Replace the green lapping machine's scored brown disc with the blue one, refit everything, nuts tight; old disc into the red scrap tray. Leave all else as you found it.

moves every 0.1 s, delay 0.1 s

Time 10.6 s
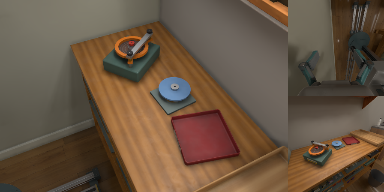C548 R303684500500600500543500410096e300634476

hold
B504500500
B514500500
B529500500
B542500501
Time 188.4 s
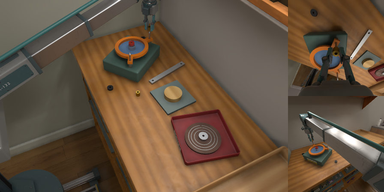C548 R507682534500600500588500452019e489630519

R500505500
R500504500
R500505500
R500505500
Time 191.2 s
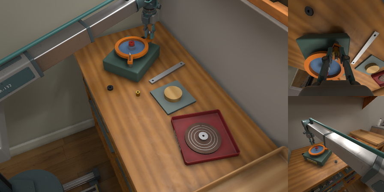C548 R507695535500600500588500452019e488641519

R500501500500500500513
hold
hold
hold
hold
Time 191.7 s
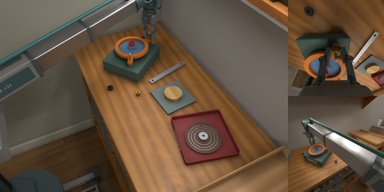C548 R507695534500600500588500452032e488641519

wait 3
R500491500
R500481500
R500469500
R500463498500500500506
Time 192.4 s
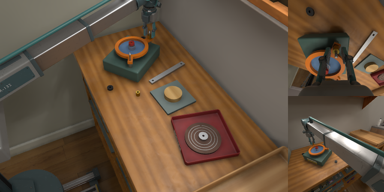C548 R507689535500600500588500452032e488636519

R498469489
R496480476
R492495456
R489505442
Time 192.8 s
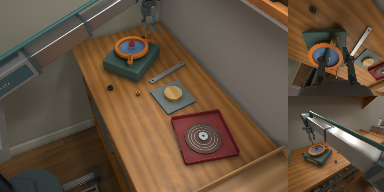C548 R506681529500600500588500453038e488629516

R487513432
R486517430
R487522430
R487524431
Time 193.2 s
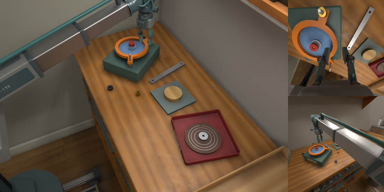C548 R502685506500600500588500453038e482632495

R487527431
R487529432
R487533434
R488536437
